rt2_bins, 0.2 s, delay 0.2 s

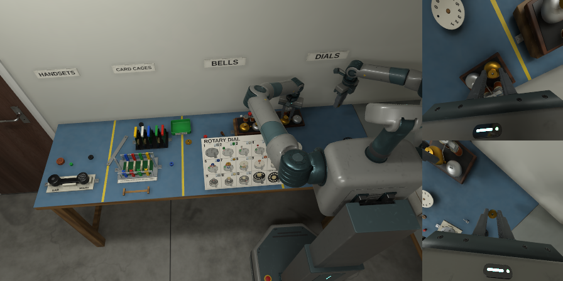R 676 -218 166, 0 0 -100, 50 -86 0, 25. L 686 59 63, 0 1 -100, 37 93 1, 36. Base. Camera -423 542 1421, 58 -1 -81, -5 -100 -2

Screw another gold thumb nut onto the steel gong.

0 128 128 128 128 128 128 255 128 128 127 127 127 208 184 128 128 128
